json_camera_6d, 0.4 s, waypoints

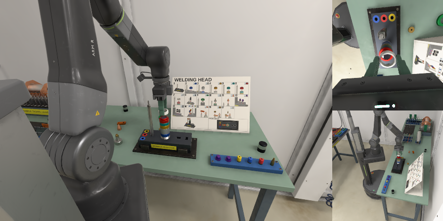R -13 -2 667, 6 88 47, 21 -47 86, 42. Base. Camera 504, -6 -88 -46
{"arm": {"position": [-0.013, -0.002, 0.667], "rotation": [-0.976, -0.048, 0.212, 0.209, -0.467, 0.859], "gripper": 0.042}, "base": [0.000, 0.000, 0.000]}

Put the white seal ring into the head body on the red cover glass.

{"arm": {"position": [-0.010, 0.012, 0.668], "rotation": [-0.975, -0.045, 0.216, 0.212, -0.467, 0.859], "gripper": 0.034}, "base": [0.000, 0.000, 0.000]}
